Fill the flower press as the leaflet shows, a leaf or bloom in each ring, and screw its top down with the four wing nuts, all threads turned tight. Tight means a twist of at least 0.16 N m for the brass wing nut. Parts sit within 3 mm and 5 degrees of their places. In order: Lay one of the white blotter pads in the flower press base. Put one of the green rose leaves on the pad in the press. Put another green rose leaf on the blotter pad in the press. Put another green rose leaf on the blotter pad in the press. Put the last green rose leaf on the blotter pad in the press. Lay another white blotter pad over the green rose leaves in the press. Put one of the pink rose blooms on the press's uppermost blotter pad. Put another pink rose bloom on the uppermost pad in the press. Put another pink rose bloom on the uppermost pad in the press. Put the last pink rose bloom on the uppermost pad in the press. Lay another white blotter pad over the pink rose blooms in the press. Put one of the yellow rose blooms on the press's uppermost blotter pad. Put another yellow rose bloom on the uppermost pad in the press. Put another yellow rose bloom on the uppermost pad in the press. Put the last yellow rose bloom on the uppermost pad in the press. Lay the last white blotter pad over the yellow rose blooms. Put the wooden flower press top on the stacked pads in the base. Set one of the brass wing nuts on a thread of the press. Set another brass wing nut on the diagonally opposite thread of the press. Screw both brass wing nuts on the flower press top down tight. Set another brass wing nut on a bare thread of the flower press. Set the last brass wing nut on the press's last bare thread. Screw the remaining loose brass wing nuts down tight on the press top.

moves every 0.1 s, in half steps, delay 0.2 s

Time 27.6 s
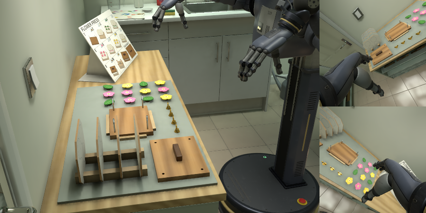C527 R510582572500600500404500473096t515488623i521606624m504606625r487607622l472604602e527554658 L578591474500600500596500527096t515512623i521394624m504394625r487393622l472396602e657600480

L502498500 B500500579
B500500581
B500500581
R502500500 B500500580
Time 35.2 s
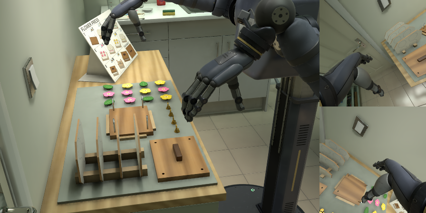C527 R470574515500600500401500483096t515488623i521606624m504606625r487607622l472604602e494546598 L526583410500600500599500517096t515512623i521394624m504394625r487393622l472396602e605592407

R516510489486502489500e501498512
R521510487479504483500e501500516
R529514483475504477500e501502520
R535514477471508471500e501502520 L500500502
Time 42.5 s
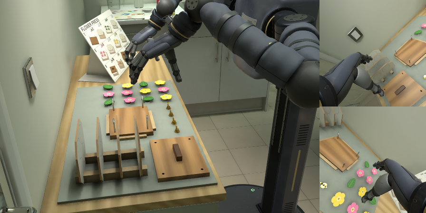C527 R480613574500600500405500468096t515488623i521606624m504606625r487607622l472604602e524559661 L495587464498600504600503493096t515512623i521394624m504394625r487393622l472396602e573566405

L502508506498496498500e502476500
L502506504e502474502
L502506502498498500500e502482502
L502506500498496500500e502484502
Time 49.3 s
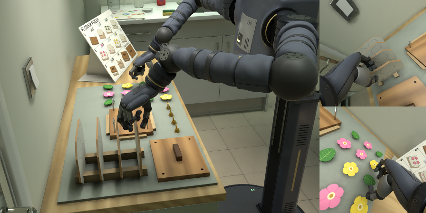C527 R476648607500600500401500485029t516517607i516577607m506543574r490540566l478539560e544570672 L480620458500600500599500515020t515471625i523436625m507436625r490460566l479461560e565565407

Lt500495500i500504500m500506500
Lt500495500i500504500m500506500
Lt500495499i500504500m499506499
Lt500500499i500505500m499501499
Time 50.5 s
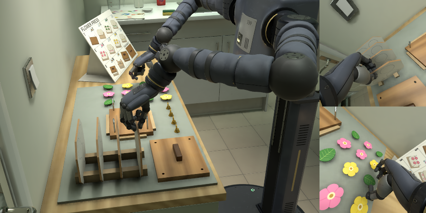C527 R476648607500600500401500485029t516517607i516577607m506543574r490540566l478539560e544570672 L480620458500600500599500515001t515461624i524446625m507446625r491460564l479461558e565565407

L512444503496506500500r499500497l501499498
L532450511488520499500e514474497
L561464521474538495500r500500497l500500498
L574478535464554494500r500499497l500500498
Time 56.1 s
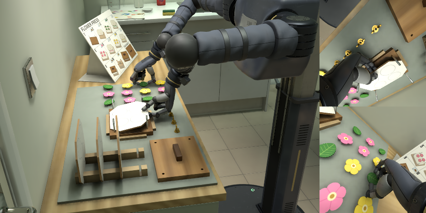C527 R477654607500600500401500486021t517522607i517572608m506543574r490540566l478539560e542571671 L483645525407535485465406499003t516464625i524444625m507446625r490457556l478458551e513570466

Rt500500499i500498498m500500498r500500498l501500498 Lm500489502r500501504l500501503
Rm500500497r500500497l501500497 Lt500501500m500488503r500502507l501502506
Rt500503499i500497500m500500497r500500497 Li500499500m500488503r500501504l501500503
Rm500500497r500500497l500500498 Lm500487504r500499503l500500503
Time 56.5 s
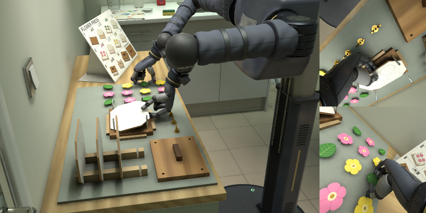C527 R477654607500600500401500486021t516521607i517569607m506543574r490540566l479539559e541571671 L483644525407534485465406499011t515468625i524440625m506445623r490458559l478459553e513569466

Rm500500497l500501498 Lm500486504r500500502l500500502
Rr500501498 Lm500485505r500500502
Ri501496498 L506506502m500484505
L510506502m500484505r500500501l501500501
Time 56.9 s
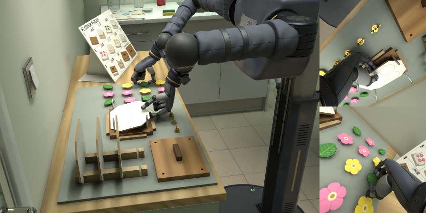C527 R477654607500600500401500486020t517522607i517570608m506543570r490540562l479539556e541571671 L483644524407534485465406499012t515468625i524439625m506444623r490459563l478460557e513569466

L514506501m501484505r500501501
L512504501m501488503
L516504501r500501501l500501501
L520502501m501492502
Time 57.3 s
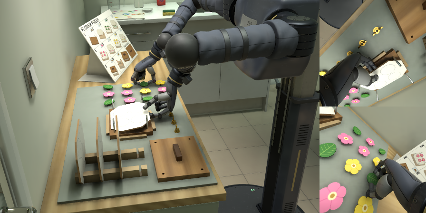C527 R477654607500600500401500486020t517522607i517570608m506543569r490541561l479540555e542571671 L486644525407535485465406498016t515468625i524439625m506436626r490459565l479460559e513570466

L530494503
R500498498 L536476504502500502500m500499500
R498490494 L534440499506492502500m499508498
R497478482 L528414489512480501500m499510498
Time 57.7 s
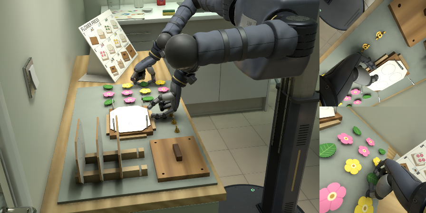C527 R477654607500600500401500486020t517522607i517570608m506543569r490541561l479540555e542571671 L491643526407535485465406498020t515468625i524439625m507428628r490460566l478461560e513569467

R492466458 L521420469528456505500m500508498
R489458434 L516438451544436508500
R484452413e428486463 L512448443550428508500
R482450401e416482451 L510452442550426508500
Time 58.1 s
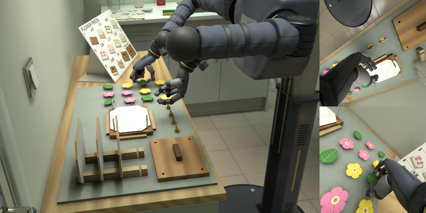C527 R476650602500600500401500486020t517522607i517570608m506543569r490541561l479540555e539571670 L497629523410535474469407482016t515468625i524439625m506437626r490460566l478461560e514564462

R480450397e411486438 L508454442548426508500
R482456395e411486430 L506454442548426508500
R481466393e412490418 L497456440548426508500
R481476389e420492409 L487462436548428508500
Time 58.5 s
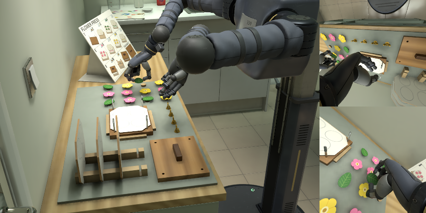C527 R472638578500600500401500486020t517522607i517570608m506543569r490541561l479540555e517567655 L500617507435549442503425434015t515468625i524439625m507438626r490460566l478461560e523566441

R481492387e426498403 L473468431548428510500
R479502385e435506393 L463474429550426508500
R481516387e446516394 L451480428550426508500
R481522389e455518394 L441484426548428508500
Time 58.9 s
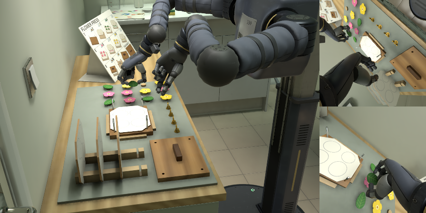C527 R468634554500600500401500486020t517522607i517570608m506543569r490541561l479540555e500567633 L498610492467570436549455425015t515468625i524439625m507438626r490460566l478461560e537569425

R481532393e465524389 L433488423548428508500
R482538395e475528393 L427492421548428510500
R482538401e486532401 L425494419548428510500
R484534413e494532414 L427496421548430510500
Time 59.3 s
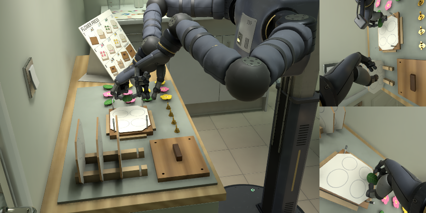C527 R465639532501600500401501486020t517522607i517570608m506543569r490541561l479540555e494570614 L487607478491588453583481448015t515468625i524439625m507438626r490460566l478461560e546571417

R487526434e499524436 L431502425546432508500
R492518460e500510456 L439512432540440506500
R495508482e501506484 L460526458526460505500
Re500500494 L481532483512480503500
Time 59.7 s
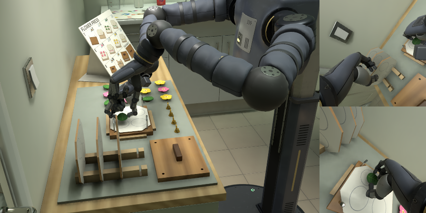C527 R462647511501600500401501486020t517522607i517570608m506543569r490541561l479540555e492577592 L470608460502600491600498502015t515468625i524439625m507438626r490460566l478461560e554576413

L494522496
hold
hold
hold
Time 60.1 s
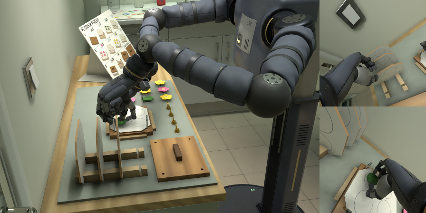C527 R461647510500600500401500486020t517522607i517570608m506543569r490541561l479540555e492577592 L466613456501600500599499516015t515468625i524439625m507438626r490460566l478461560e555578412

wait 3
R500500502 L500498502
hold
L500500502
hold
hold
R500508502500504500500
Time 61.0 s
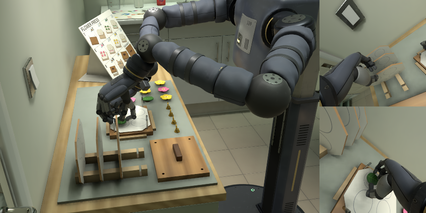C527 R461647510500600500401500486020t517522607i517570608m506543569r490541561l479540555e492577592 L466613456500600500599500515015t515468625i524439625m507438626r490460566l478461560e555578412

R498516502500508500500
R498516500500506500500
R500512500500504500500
R500508502
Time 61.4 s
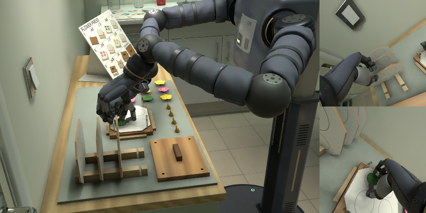C527 R461650510500600500401500489020t517522607i517570608m506543569r490541561l479540555e493578591 L466613456500600500599500515015t515468625i524439625m507438626r490460566l478461560e555578412

hold
R500500500
hold
hold
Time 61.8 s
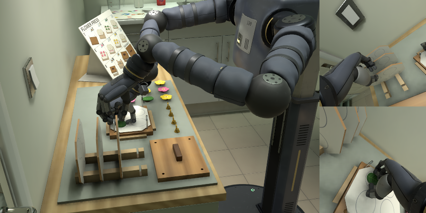C527 R461651511500600500400500490020t517522607i517570608m506543569r490541561l479540555e493579591 L466613456500600500599500515015t515468625i524439625m507438626r490460566l478461560e555578412

hold
Rt500501500i500498500
Rt500500499i500499500
Rt500498500i500502500
Rt500497500i500503500
Rt499495501i499506500m500500501r500500501
Rt499496500i499506499m500500503r500500502l500500502
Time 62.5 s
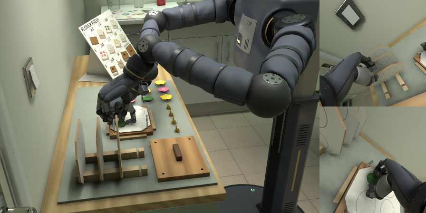C527 R461651510500600500400500490022t517521607i517571608m506543569r490541561l479540555e493579591 L466613456500600500599500515015t515468625i524439625m507438626r490460566l478461560e555578412

Rm500500504r500499503l500499503
Rm500500504r500499503
R502494502500498500500r500500502
R502484508500496500500r500500502l500500501
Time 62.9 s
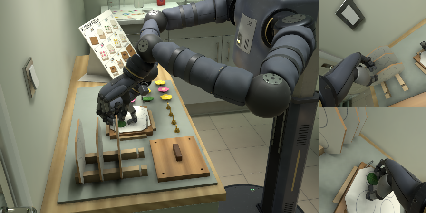C527 R461651510500600500400500490029t516516607i516577607m506543571r490541563l479540557e493579591 L466613456500600500599500515015t515468625i524439625m507438626r490460566l478461560e555578412

R507474524500484500500l500500501
R518466545500468500500
R527458567500454500500
R534452585500442498500e520452631
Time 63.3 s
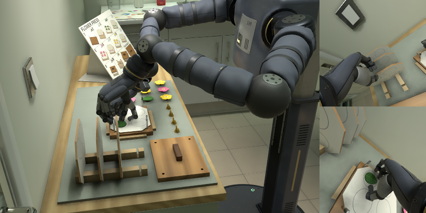C527 R462647514500600500402500481029t516516607i516578607m506543574r490540566l478539559e492575600 L466613456500600500599500515015t515468625i524439625m507438626r490460566l478461560e555578412

R538454594500434498500e534446639 Le500498500
R540462598500430498500e548452636 Le500506500
R540476596500432498500e557462620
R534486587500438500500e556460596 L500496500500500502500
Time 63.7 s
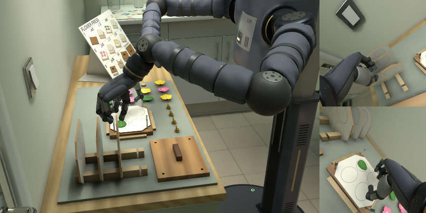C527 R469637533500600501420500440029t516516607i516578607m506543574r490540566l478539559e499565629 L466613456500600500599500515015t515468625i524439625m507438626r490460566l478461560e555578412

R533498581500442498500e551464572 L500500500
R529502575500446498500
R527506571500450498500
R525516567500452498500
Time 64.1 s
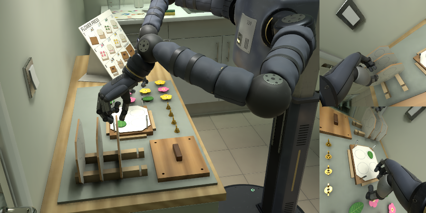C527 R476635550500600501451501413029t516516607i516578607m506543574r490540566l478539559e507559644 L466612456500600500599500515015t515468625i524439625m507438626r490460566l478461560e555578412

R523540561498456498500
R520560551500464498500
R513558531500478500500
R505542512500490500500
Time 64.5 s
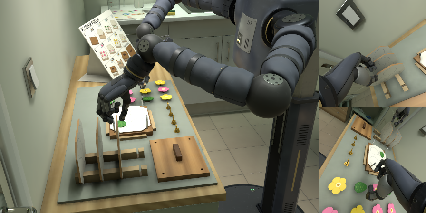C527 R482641566500600500488500401029t516516607i516578607m506543574r490540566l478539559e517565656 L466613456500600500599500515015t515468625i524439625m507438626r490460566l478461560e555578412

R502520502
hold
hold
R500500502
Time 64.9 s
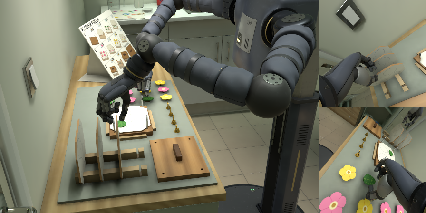C527 R483648569500600500496500400029t516516607i516578607m506543574r490540566l478539559e517568656 L466613456500600500599500515015t515468625i524439625m507438626r490460566l478461560e555578412

R500504502
R500516500
R500528498
R500528500
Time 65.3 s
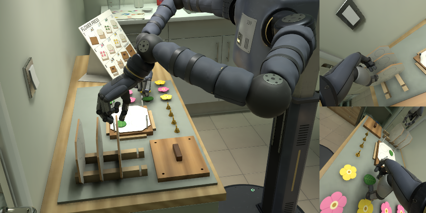C527 R483650569500600500496500400029t516516607i516578607m506543574r490540566l478539559e517569655 L466613456500600500599500515015t515468625i524439625m507438626r490460566l478461560e555578412

R500520502
R500512500
R500504500
hold
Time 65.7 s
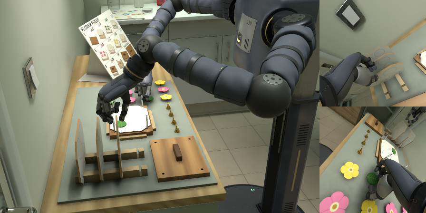C527 R483655569500600500496500400029t516516607i516578607m506543574r490540566l478539559e516571654 L466613456500600500599500515015t515468625i524439625m507438626r490460566l478461560e555578412

hold
Rt501505499i501495500
hold
Rt501505500i501495500
Ri500495500
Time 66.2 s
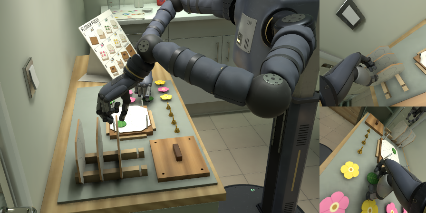C527 R483655569500600500496500400026t516519606i517575607m506543574r490540566l478539559e516571654 L466613456500600500599500515015t515468625i524439625m507438626r490460566l478461560e555578412

Rt500502500i500495500
Ri500495500
Rt499499499i500499499r500500499
Rt500500499i500499499m500500497r500500497l501500498
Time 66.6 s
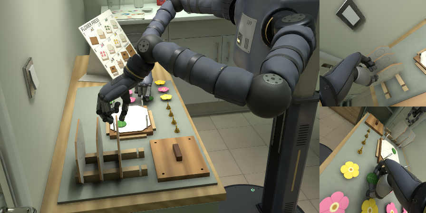C527 R483655569500600500496500400021t517521607i517570608m506543574r490540566l478539559e516571655 L466613456500600500599500515015t515468625i524439625m507438626r490460566l478461560e555578412

Rt500502499i500497499
Rt500503500m500500497r500500497l501500497
R500496498m500500497
R498484496500504500500r499501498l500501498
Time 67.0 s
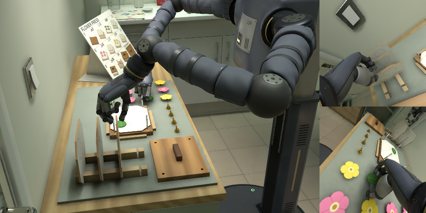C527 R483655569500600500496500400021t517521606i517570608m506543571r490540563l479539557e516571655 L466613456500600500599500515015t515468625i524439625m507438626r490460566l478461560e555578412

R494470490500512500500
R485452477500528500500
R476438463500542500500
R474434457502550500500e483464483
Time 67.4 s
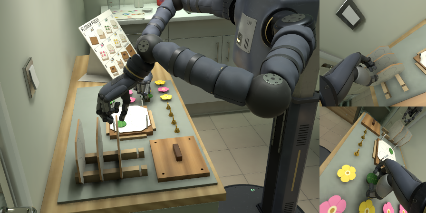C527 R482650567500600500488500401021t517521607i517571608m506543569r490541561l479540555e517569655 L466613456500600500599500515015t515468625i524439625m507438626r490460566l478461560e555578412

R474436455502552500500e483486483
R470442453500556500500e479508479
R466454449500564500500e466524463
R462472444500572500500e452522442
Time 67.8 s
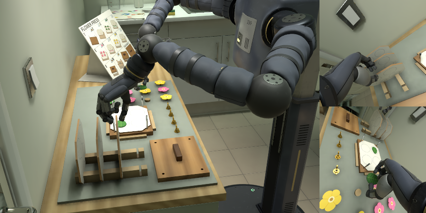C527 R476636558500600501453501412021t517521607i517571608m506543569r490541561l479540555e513563651 L466613456500600500599500515015t515468625i524439625m507438626r490460566l478461560e555578412

R459496440498574502500e443516422
R459518440498572502500
R462540442500572500500
R464554443500570500500
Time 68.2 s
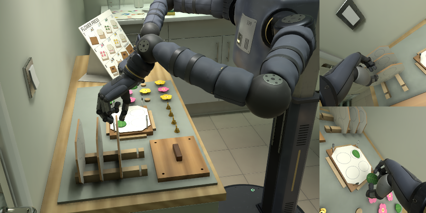C527 R467632543500600500411500454021t517521607i517571608m506543569r490541561l479540555e501569634 L466613456500600500599500515015t515468625i524439625m507438626r490460566l478461560e555579412

R468560447502564500500
R474556455502554500500e478538401
R481542469500538502500
R489526482500524502500
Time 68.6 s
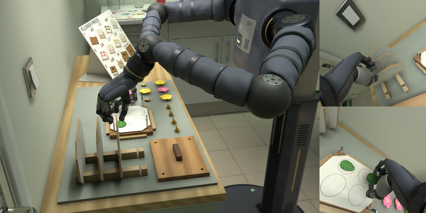C527 R460644532500600500400500500020t517521607i517571608m506543569r490541561l479540555e494578611 L466613456500600500599500515015t515468625i524439625m507438626r490460566l478461560e555578412

hold
hold
R500500502
hold
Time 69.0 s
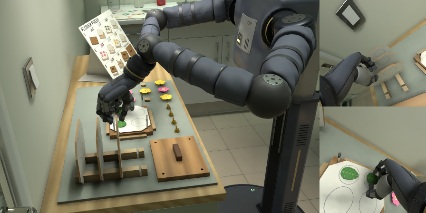C527 R458647529500600500401500511020t517521607i517571608m506543569r490541561l479540555e493581605 L466613456500600500599500515015t515468625i524439625m507438626r490460566l478461560e555578412

R500506500
R500512500
R500516500500500498500
R500516500
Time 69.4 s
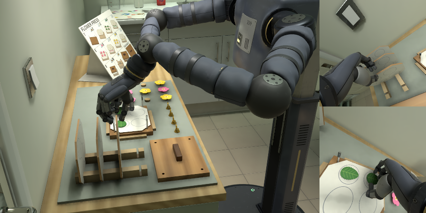C527 R458649529500600500401500511020t517521607i517571608m506543569r490541561l479540555e494581605 L466613456500600500599500515015t515468625i524439625m507438626r490460566l478461560e555578412

R500512500
hold
hold
hold
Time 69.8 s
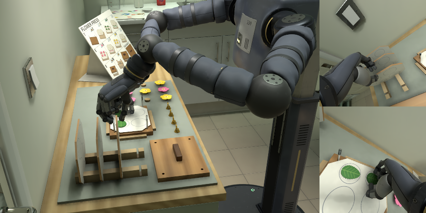C527 R458651529500600500401500511020t517521607i517571608m506543569r490541561l479540555e494583605 L466613456500600500599500515015t515468625i524439625m507438626r490460566l478461560e555578412

Rt500501499i500498499
Rt500501500i500499500
Rt500498500i500501500
Rt500497500i500503500
Rt499495500i499505500
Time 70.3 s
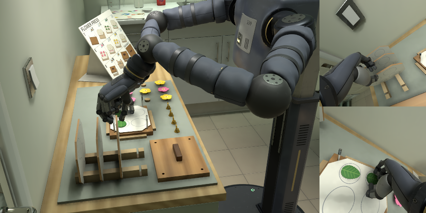C527 R458651529500600500401500511021t517521607i517571608m506543569r490541561l479540555e494583605 L466613456500600500599500515015t515468625i524439625m507438626r490460566l478461560e555578412

Ri499506500m500500503r500500502l500500502
Rm500500504l500499503
Rm500500504r500500502
R500494500m500500503r500500502l501499502
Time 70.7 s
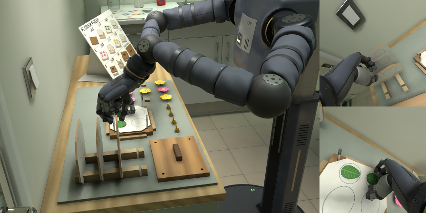C527 R458651529500600500401500511027t516517607i516575608m506543569r490541562l479540556e494583605 L466613456500600500599500515015t515468625i524439625m507438626r490460566l478461560e555578412

R500482500r500500502
R500466504500498500500r500500502l500500501
R498444510500496500500l500500501e497464516
R491434528500488500500
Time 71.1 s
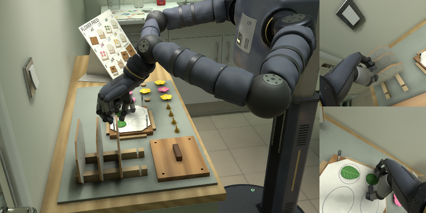C527 R458649529500600500401500511029t516516607i516577608m506543574r490541565l479539559e494582605 L466613456500600500599500515015t515468625i524439625m507438626r490460566l478461560e555578412

R483444563500474500500
R476462591500462500500
R470482607500456500500e543478618
R469496611500454500500e553480614
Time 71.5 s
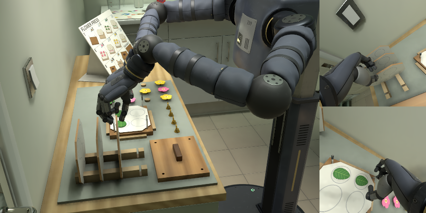C527 R456637536500600500400500500029t516516607i516578608m506543574r490541566l478539560e495574616 L466613456500600500599500515015t515468625i524439625m507438626r490460566l478461560e555578412

R471500609500452498500e558486602
R470504607500452498500e558490586
R471514609500454500500e555492572
R472524605498456502500
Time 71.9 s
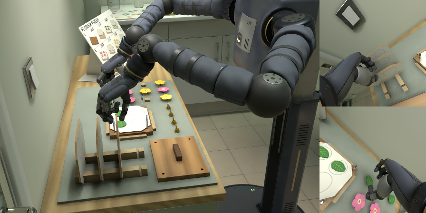C527 R448635563501600501408501461029t516516607i516578608m506543574r490541566l478539560e508569645 L466612456500600500599500515015t515468625i524439625m507438626r490460566l478461560e555578412

R472530597498460500500
R476538591500462500500
R476540585500462500500
R479538577500464500500
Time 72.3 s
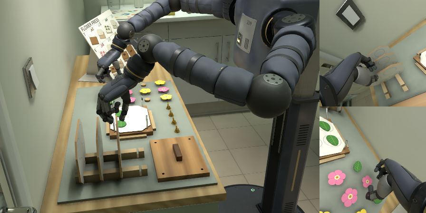C527 R441640586501600500424500434029t516516607i516578608m506543574r490541566l478539560e516572654 L466613456500600500599500515015t515468625i524439625m507438626r490460566l478461560e555578412

R484528559500472502500
R492516536500482502500
R497506516
R500502504
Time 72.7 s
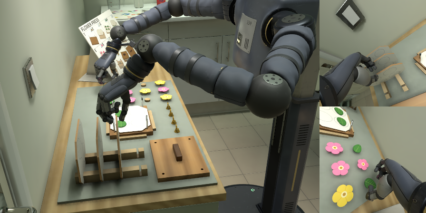C527 R437648601500600500441500419029t516516607i516578608m506543574r490541566l478539560e517578654 L466613456500600500599500515015t515468625i524439625m507438626r490460566l478461560e555578412

hold
hold
R500514500502498500500
R500528500
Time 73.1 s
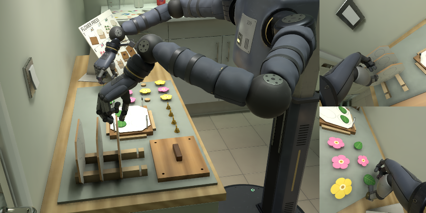C527 R437648602500600500443500418029t516516607i516578608m506543574r490541566l478539560e517578654 L466613456500600500599500515015t515468625i524439625m507438626r490460566l478461560e555578412

R500530498
R500524498
R500512500
hold
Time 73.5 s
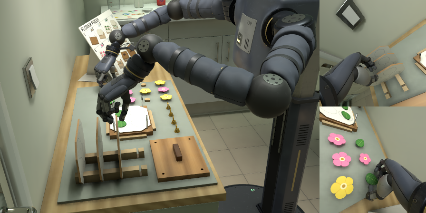C527 R437653602500600500444501417029t516516607i516578608m506543574r490541566l478539560e517580653 L466613456500600500599500515015t515468625i524439625m507438626r490460566l478461560e555578412

hold
Rt501504500i501496500
Rt501505500i501495500
Ri501495500
